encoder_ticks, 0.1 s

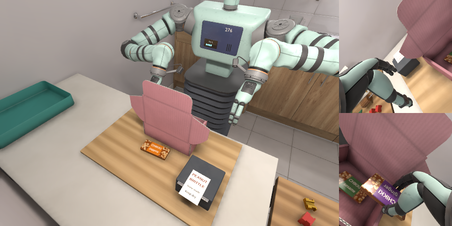R joints 56 43 -47 119 73 -113 110, 480 -96 133, 0 10 -99, 100 -2 0, 45, tips 12 9 105, 17 67 105, 3 67 105. L joints 71 75 -56 130 90 -97 102, 454 208 210, 0 0 -100, -100 0 0, 69, tips 13 1 105, 18 -80 105, 4 -80 105. Torso joints 286. Base. Camera 940 244 600, -64 -38 -67, -53 85 2
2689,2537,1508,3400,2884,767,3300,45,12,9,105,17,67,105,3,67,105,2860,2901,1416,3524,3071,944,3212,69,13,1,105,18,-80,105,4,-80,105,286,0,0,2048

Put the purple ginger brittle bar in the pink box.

2711,2444,1463,3346,2833,760,3326,30,14,28,102,17,56,104,3,60,104,2858,2900,1416,3523,3070,946,3210,69,13,2,105,18,-80,105,4,-81,105,287,0,0,2048
